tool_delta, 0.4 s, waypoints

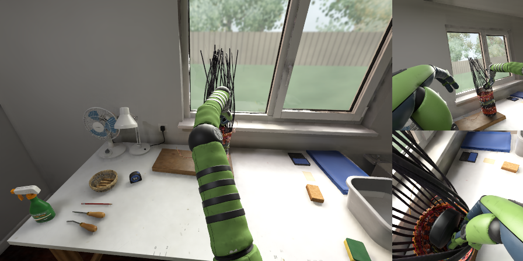R 122 468 931, -44 76 48, 88 48 4, 0, tips 20 41 147, 14 54 143, 6 38 64. L -560 281 342, 64 68 35, -24 61 -75, 118, tips 15 27 141, 23 -110 144, 6 -110 144. Head -40 29. Camera 840, 0 49 87, 100 0 0

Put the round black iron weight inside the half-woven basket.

R471492518501481504500t493522495i506468482m500499502 L500500500
